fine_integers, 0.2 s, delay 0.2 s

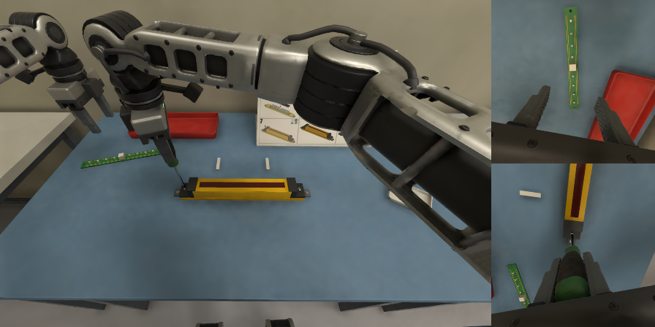R 418 155 175, 0 0 -100, -95 -31 0, 29. L 571 379 152, 0 0 -100, 100 -5 0, 63. Base. Head -2 49. Camera 118 -3 467, 66 -3 -75, -4 -100 0
41789,15478,17535,25356,-18479,3,2887,57128,37920,15195,22704,21689,30,6332,0,0,0,-418,8497

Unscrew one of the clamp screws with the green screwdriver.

41885,15672,17579,14442,-27917,61,1924,57125,37913,15198,22702,21691,32,6332,-6,3,1,-423,8495
